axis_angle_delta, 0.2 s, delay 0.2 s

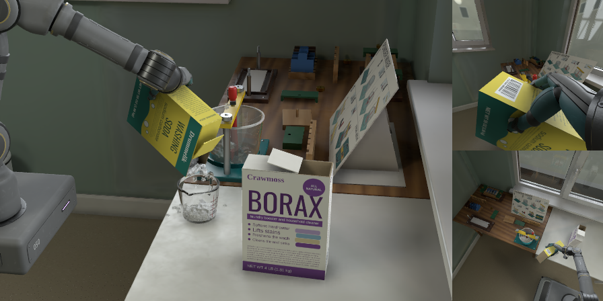R 368 308 289, -49 54 -69, 67 73 10, 61, tips 12 -5 104, 21 73 108, 3 64 106. Base. Camera 744 -1123 821, -15 89 -42, 99 16 -1

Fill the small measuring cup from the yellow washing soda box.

position: -1.0 0.6 -0.4; rotation: -0.57 -0.82 0.00 3.6; gripper: 4.6; thumb: 0.2 1.6 0.1; index: 0.0 -0.6 0.0; middle: 0.1 -1.1 -0.3
base: 0.0 0.0 0.0
